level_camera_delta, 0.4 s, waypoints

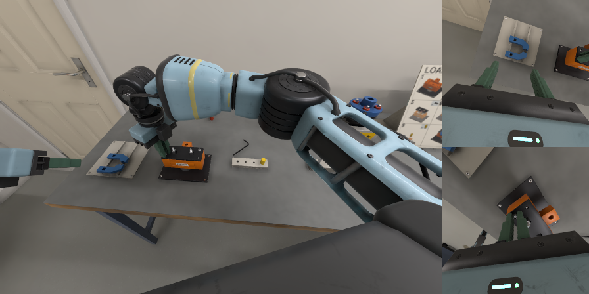R -179 353 310, -1 100 -1, 50 1 87, 9. L -395 289 217, 1 81 59, 100 1 -2, 66. Base. Head -14 47. Camera 448, 0 73 68, 100 0 0

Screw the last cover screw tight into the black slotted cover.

R500500501500599499491 L500500500 E500500
